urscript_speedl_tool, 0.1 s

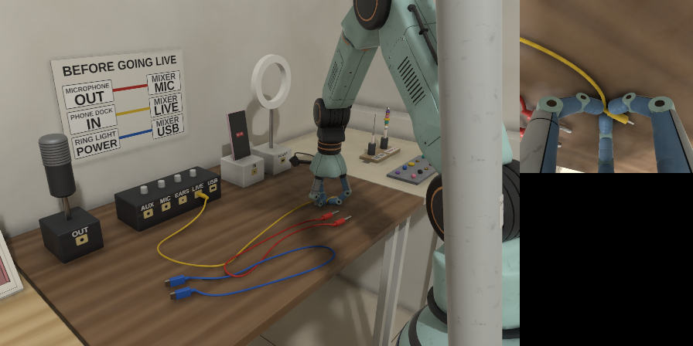R 177 495 995, 1 100 -1, 72 0 69, 9, tips 0 -13 131, 10 6 131, -11 6 131. Base. Camera 493, 0 38 93, 100 0 0

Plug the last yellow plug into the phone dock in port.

speedl(in_tool([0.000, 0.000, 0.000, 0.00, 0.00, 0.00]), a=5)
rq_move(255)
set_thumb([0.000, 0.000, 0.000])
set_index([0.000, 0.000, 0.000])
set_middle([0.000, 0.000, 0.000])
set_base([0.000, 0.000, 0.00])
